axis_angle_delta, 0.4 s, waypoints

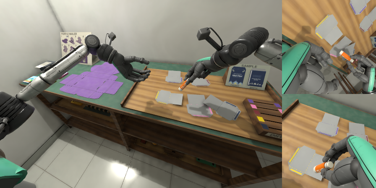R 610 -41 925, -12 43 -90, 99 -2 -14, 12, tips 15 32 124, 23 59 125, 6 60 125, -10 43 56, -22 42 51. L 565 138 996, 1 -100 0, -25 0 97, 37, tips 15 -22 124, 21 -73 125, 4 -75 125, -12 -74 122, -28 -77 109. Base. Head 18 29. Camera 191 28 1204, 69 27 -67, 30 -95 -7

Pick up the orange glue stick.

right position: -2.0 -0.5 2.5; rotation: 0.89 0.32 -0.32 28.6; gripper: 0.0; thumb: 0.1 1.4 -0.4; index: -0.1 -0.6 -0.2; middle: 0.0 -0.7 -0.3; ring: 0.0 0.0 0.0; little: 0.1 0.0 0.0
left position: -0.1 -0.7 -2.3; rotation: 0.31 -0.95 0.00 0.5; gripper: 3.8; thumb: 0.0 0.2 0.0; index: 0.0 -0.1 0.0; middle: 0.0 0.1 0.0; ring: 0.0 0.1 0.0; little: 0.0 0.0 0.0
base: 0.0 0.0 0.0
